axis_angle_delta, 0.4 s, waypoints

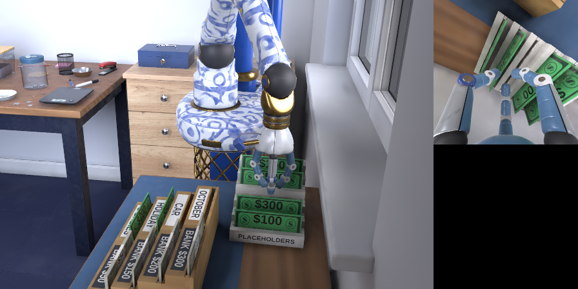R 458 255 122, 0 -1 -100, -99 -14 0, 24, tips 0 -20 147, 17 10 147, -18 10 147. Base. Camera 1454 405 650, -88 -25 -39, -28 96 1

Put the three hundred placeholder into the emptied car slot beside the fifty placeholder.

position: 0.3 -0.1 -2.9; rotation: -0.41 0.69 -0.59 0.1; gripper: 1.1; thumb: 0.0 0.8 0.0; index: -0.6 -0.4 0.0; middle: 0.6 -0.4 0.0
base: 0.1 0.1 0.0
